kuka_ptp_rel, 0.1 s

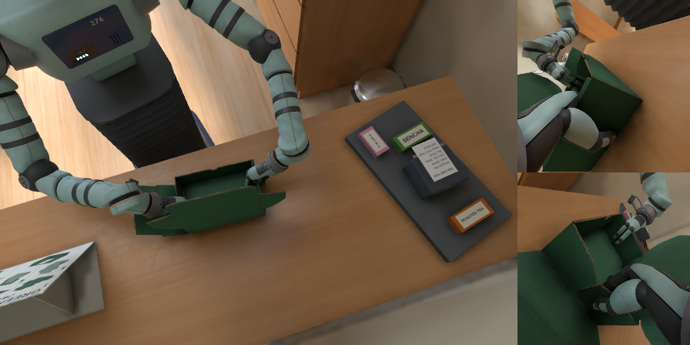R joints 45 22 -33 89 72 -81 -10, 527 -34 40, 21 -5 -98, 28 96 1, 0, tips 12 35 105, 19 45 105, 3 45 105. L joints 56 44 -49 59 135 -82 -80, 557 196 19, 20 -18 -96, 30 95 -11, 4, tips 10 -29 103, 19 -45 104, 4 -47 104. Torso joints 248. Base. Camera 842 67 983, -31 15 -94, 51 86 -3

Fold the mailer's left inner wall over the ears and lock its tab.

R: PTP_REL {A1 -0.08, A2 0.05, A3 0.00, A4 0.18, A5 -0.03, A6 -0.04, A7 0.08}
L: PTP_REL {A1 2.42, A2 -1.85, A3 -1.31, A4 -4.67, A5 2.22, A6 -4.47, A7 2.86}
L: GRIP(0.0)
